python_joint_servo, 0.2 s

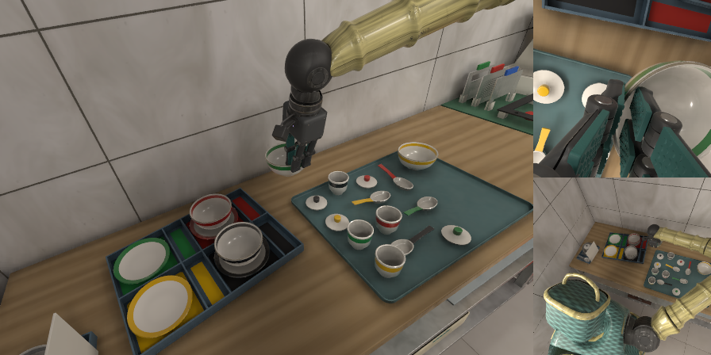R joints 121 46 57 116 91 69 -16, 715 -199 193, 23 -4 -97, 96 -13 23, 9. Torso joints 674. Base. Camera 299 162 559, 68 -43 -59, -60 -79 -11
arm.servo_j([2.103, 0.809, 1.003, 2.020, 1.595, 1.211, -0.286])
arm.gripper.move(0.009)
torso.move(0.674)
base.move(0.000, 0.000, 0.000)

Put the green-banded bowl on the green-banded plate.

arm.servo_j([2.060, 0.728, 1.046, 1.977, 1.608, 1.169, -0.404])
arm.gripper.move(0.000)
